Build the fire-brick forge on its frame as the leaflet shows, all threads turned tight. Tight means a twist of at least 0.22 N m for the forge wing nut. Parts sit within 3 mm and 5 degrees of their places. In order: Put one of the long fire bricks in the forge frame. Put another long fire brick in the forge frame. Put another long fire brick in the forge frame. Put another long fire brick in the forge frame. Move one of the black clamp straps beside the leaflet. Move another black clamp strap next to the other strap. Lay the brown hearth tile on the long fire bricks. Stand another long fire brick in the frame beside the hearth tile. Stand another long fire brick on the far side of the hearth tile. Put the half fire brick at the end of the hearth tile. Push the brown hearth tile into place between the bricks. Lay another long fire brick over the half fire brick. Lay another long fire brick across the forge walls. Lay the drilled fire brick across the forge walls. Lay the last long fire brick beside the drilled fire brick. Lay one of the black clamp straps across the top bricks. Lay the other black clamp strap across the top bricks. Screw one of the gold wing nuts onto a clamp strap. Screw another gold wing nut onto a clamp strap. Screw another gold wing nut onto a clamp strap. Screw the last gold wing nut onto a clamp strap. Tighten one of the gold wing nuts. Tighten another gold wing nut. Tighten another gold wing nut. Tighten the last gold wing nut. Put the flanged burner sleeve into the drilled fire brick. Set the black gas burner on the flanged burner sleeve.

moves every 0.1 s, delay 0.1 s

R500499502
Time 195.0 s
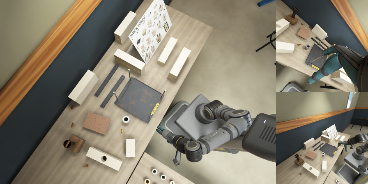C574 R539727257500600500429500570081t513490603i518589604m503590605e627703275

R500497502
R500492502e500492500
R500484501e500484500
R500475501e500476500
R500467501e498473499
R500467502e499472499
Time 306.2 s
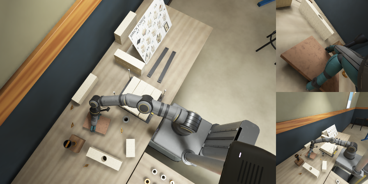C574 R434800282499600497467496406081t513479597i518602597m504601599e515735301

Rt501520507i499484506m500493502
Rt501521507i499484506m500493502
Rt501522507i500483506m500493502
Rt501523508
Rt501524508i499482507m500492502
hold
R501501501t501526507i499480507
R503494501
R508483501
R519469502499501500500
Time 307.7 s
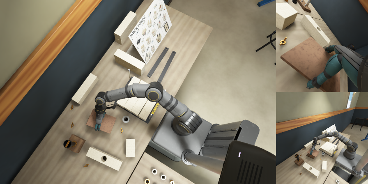C574 R447783283498600497464496407081t513482598i518601597m503600599e526714313

R563462514
R566471517500499500500
R568482521500498500500
R569490525500497500500
R567498530
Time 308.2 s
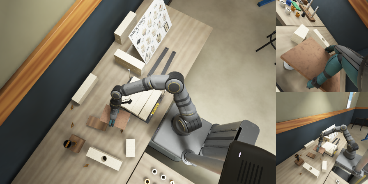C574 R472770289497600497465497406081t513482598i518601597m503600599e549694319

R563503536499500499500
R555509544499504499500
R547513552499507499500
R541517557500511499500t501525507i499479507
R539519557500513499500
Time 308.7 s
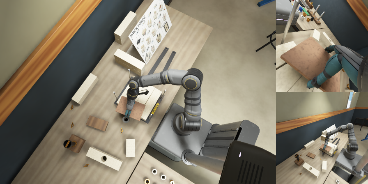C574 R495773305498600497462496408081t513482598i518601597m504600599e569688321

R546517545500512499500
R553513529500510500500
R551510513
R542509503500504500500
R526507499
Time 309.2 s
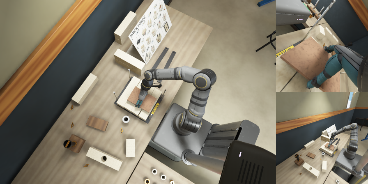C574 R514780319497600497449496414081t513481598i518600597m503600599e583688321

R513504499
hold
hold
hold
hold
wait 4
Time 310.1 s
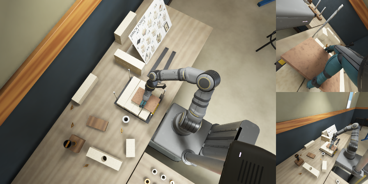C574 R519781318498600497448496415081t513481598i518600597m503600599e587687319

R499501500499500497500
R498504500498500494500
R498508500498500494500
R499510500498500496500
hold
R500504500
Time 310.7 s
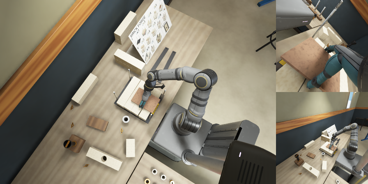C574 R518784318503600495448497415081t513481598i518600597m503600599e584688321

Rt501526507i499478507m500493502
hold
hold
R500499500t501519506i499483506m500494501
Rt500506503i500495503m500498501
Rt500499500i500501500m500501500
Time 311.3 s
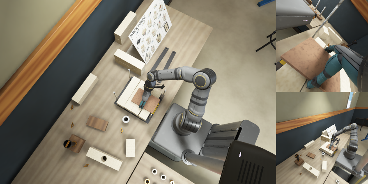C574 R518785318504600495448497415081t513481598i518600597m503601599e583689322

Rt499499499i500501499m500501499
Rt500498498i500501498m500502498
Rt500498499i500502498m500502498
Rt498494495i500506495m500506495
Rt500493495
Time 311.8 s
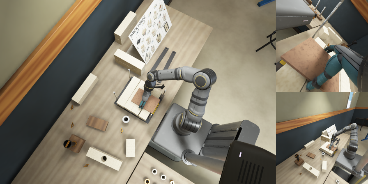C574 R518785318504600495448497415081t513479597i518603595m503603597e583689322

hold
Rt501497498
hold
Rt500499499
R500499500
R500492500
R500484500
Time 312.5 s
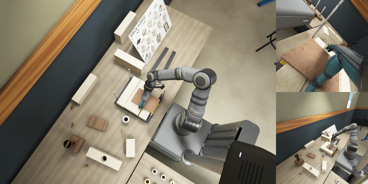C574 R518785318504600494448497415081t513471591i518608591m503609593e583689322

R499479501
R499479500
R499485501
R500492500
hold
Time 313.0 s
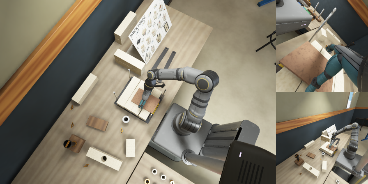C574 R518778318504600495448497415081t513471591i518608591m503609593e584686318

hold
hold
R498485502500502500500t500505504i500494504m500494504
R495472505500505500500t500510507i500489508m500489508
R489461511501511500500t500511508i500489509m500488509
R483460516502517500500i500489507m500489507
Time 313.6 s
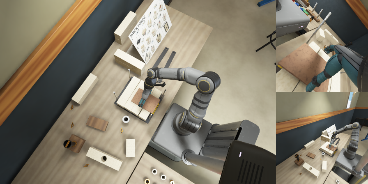C574 R518773319503600495445497416081t513477596i518601597m503601598e585684315

R479461520503522500500i500491505m500495503
R477463522502524500500t500504502i500492504m500495503
R477464522502524500500t500505502m500496502
R477465523502525500500t500504502i500499501m500499500
R476465523503524499500t500504500i500494502m500495501
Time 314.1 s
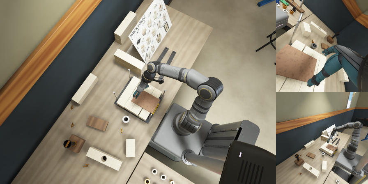C574 R510757327503600497423500436081t513486601i518590604m504591604e583678306

R476466523503525499500t500500501i500499500m500498501
R476466522503524499500t500503501i500498500m500501500
R476467522502524499500t500514504i500493502m500496501
R476466522502524499500t500501501i500502500m500500501
R476467523502525499500
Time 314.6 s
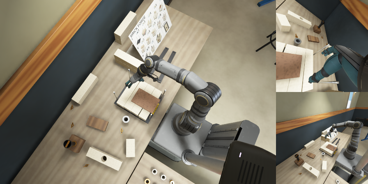C574 R500744336504600500406503465079t513495604i518584606m504588605e578674299

R476466523503525499500m500502500
R476467523503524499500
R477467523502524499500
R478469522502523499500
R481473519502520499500
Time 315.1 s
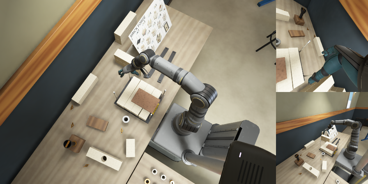C574 R491731345506600501400506498081t513490603i518588605m504590606e574674297

R484478515501516499500
R489485510501511499500
hold
hold
hold
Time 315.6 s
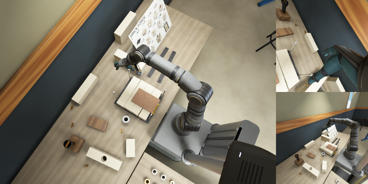C574 R486724350508600501402507516081t513489603i518588605m504590605e571675300

hold
hold
B501495500
B502485500
B503474500
B504463500
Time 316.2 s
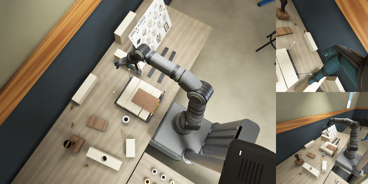C574 R487724351508600502402507516081t513489603i518588605m504590605e571675302

B505454500
B506446500
B506440500
B507434500
B507430500
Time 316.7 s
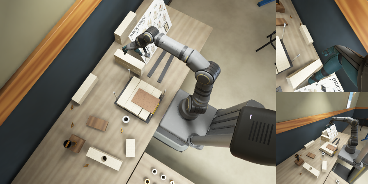C574 R499724377508600501402507516081t513489603i518588605m504590605e582675324

B508429500
B508429500
B508431500
B507435500
B506441500
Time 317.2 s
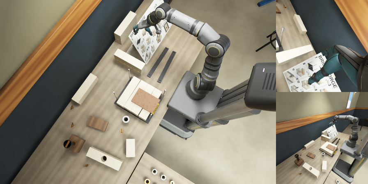C574 R514724410508600501402507516081t513489603i518588605m504590605e597675357

B506448500
B505456500
B504465500
B503476500
B501487500
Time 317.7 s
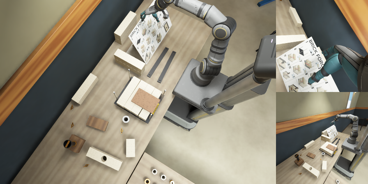C574 R524724432507600501402507516081t513489603i518588605m504590605e608675380

B504496500
B515499500
B531499500
B546497500
B555497500
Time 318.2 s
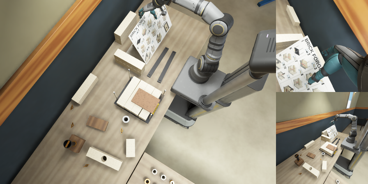C574 R519723437507600502402507516081t513489603i518588605m504590605e604675387

B559497500
B556497500
B548497500
B535498499
B519499499
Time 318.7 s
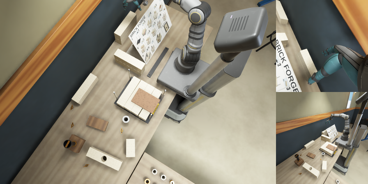C574 R495724454508600501402508516081t513489603i518588605m504590605e581675402

hold
hold
hold
hold
hold
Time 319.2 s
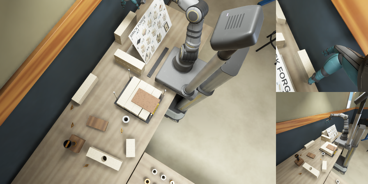C574 R493724455508600501402507517081t513489603i518588605m504590605e577675405

hold
R500502501500501500500
R496515503500504500500
R492530506500509499500
R488547509501514498500
R485558511501517498500
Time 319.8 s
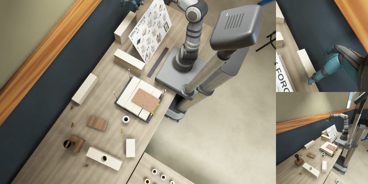C574 R492727456508600501402507520081t513489603i518588605m504590605e577675406

R483565512501519498500
R482567513501519499500
R482566513501518499500
R482564513501516499500
R485555512501512499500
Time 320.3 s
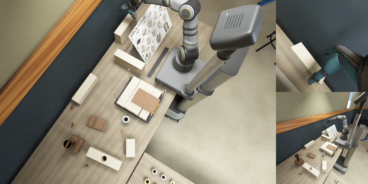C574 R486752461511599499410510543081t513489603i518588605m504590605e569680412

R488545510
R492528507
R496515504
hold
hold
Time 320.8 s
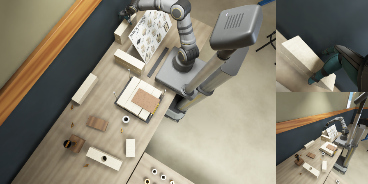C574 R481768464512599499416511553081t513489603i518588605m504590605e561685417

hold
R501505501t500502501i500497501m500497500
R501510501t500508502i500491501m500491500
R501515501t500511501i500488500m500488499
R500517500t500512501m500489500
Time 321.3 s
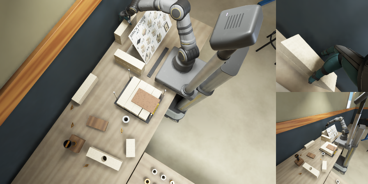C574 R482770465511599499416510553077t512493604i518581607m504584605e560686417

R500515500t500510500i500496498m500488500
R500512500i500494499m500489500
Rt500503498i500495500m500495500
Rt500503499i500494500m500502500
R500502500t500505500i500497500m500499500
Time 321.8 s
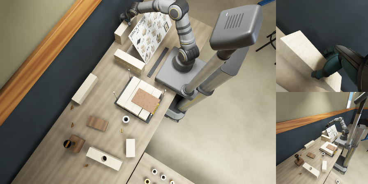C574 R482775465511599499416510553055t512504604i518572605m504572605e559687419

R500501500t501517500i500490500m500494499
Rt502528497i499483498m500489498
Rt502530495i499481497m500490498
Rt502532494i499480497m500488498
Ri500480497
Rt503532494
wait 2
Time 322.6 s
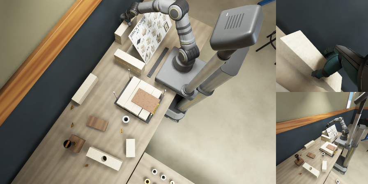C574 R482775464511599499416510553051t512506605i518569605m503570605e558688419

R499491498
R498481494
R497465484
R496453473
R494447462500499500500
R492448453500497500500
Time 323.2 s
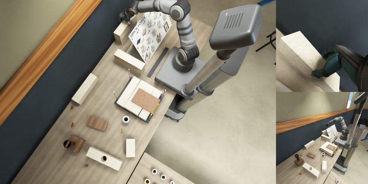C574 R481768461511599499416510553051t513506605i518570605m503570605e561684415

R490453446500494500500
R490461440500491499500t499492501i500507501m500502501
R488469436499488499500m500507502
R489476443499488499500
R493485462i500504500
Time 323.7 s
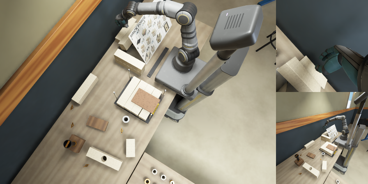C574 R477750440512599500412510546031t513520604i518563605m503565605e565676402

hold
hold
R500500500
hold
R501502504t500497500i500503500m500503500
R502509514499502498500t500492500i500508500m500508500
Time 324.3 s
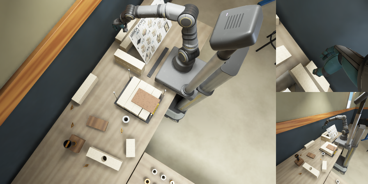C574 R475746430512599501409511539043t512512605i518567605m504567605e566675398

R504518527498503495500t500487500i500513500m500513500
R505528539497505493500
R506534547496506491500
R507537551496506491500
R508539553495506491500
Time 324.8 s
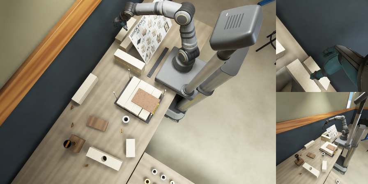C574 R477753440518598497411518542068t512499605i518580605m503580605e562678405

R508540553496506491500
R508542550496506492500
R507544543496505493500
R506545534497504494500
R504542521
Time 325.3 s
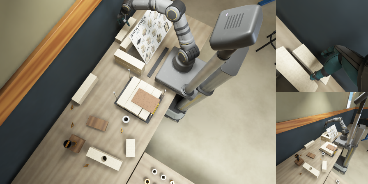C574 R480769459529595488418531548070t512498605i518580605m503581605e554690419

R502535510
R501522503
R500511501
hold
hold
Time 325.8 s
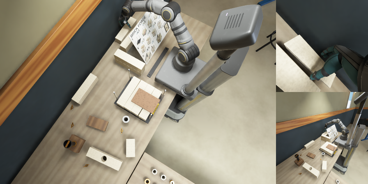C574 R481782465532594486420535549070t512498605i518580605m503581605e550697424

hold
R499504501500501500500
R498509502
R498515502
R499520501
R500522500
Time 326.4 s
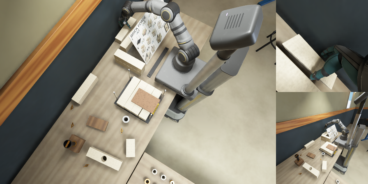C574 R481785465532594486420534550070t512498605i518580605m503581605e549699424

R500522500
R500519500
R500516500
R501512500
R501508500
